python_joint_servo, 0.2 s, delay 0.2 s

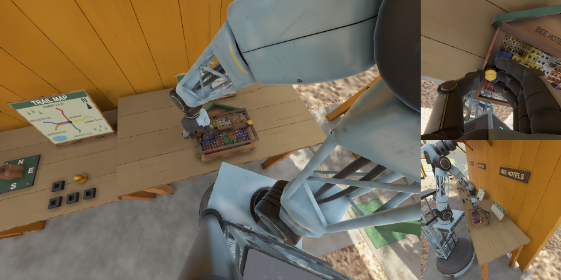R joints -63 10 0 132 -5 39 104, 276 389 143, 5 -3 -100, 80 -59 6, 23, tips 0 -24 176, 30 17 177, 0 22 178, -30 17 177. Torso joints 452. Base. Camera -4 225 760, 39 14 -91, 34 -94 0
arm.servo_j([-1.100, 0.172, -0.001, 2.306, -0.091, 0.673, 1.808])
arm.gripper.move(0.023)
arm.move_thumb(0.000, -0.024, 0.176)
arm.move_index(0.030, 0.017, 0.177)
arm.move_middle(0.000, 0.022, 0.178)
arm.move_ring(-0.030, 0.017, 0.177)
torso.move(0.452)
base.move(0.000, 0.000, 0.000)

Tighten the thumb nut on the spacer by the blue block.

arm.servo_j([-1.167, 0.186, -0.090, 2.284, -0.029, 0.714, 2.464])
arm.gripper.move(0.008)
arm.move_thumb(0.000, -0.017, 0.173)
arm.move_middle(0.000, 0.016, 0.176)
